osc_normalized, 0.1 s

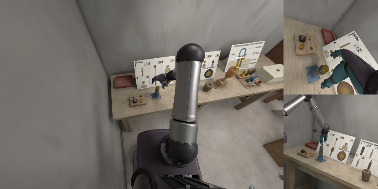R 597 9 181, 3 0 -100, 54 84 2, 96, tips 15 -10 124, 23 102 125, 6 103 126, -10 40 66, -21 39 59. Camera 13 154 945, 53 0 -85, 1 -100 0

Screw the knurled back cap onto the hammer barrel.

[-0.049, 0.112, -0.006, 0.000, 0.014, 0.060, -0.49, 0.000, 0.000, 0.000, 0.000, -0.007, -0.001, -0.001, -0.014, 0.000, 0.000, 0.000, 0.000, 0.000, 0.000, 0.000]
